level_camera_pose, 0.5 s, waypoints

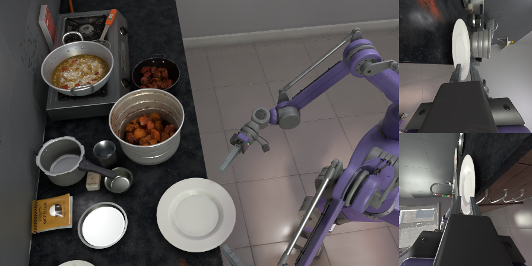R 89 1148 684, -60 25 -76, 15 97 20, 20. L 89 1139 386, -55 25 80, -13 -97 21, 20. Camera 1213, 0 81 59, 100 -1 0
R522787421440525424515597520020 L522785347445525580487403521020

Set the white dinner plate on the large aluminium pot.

R524793419443526422515597521020 L522793346449526582486403522020
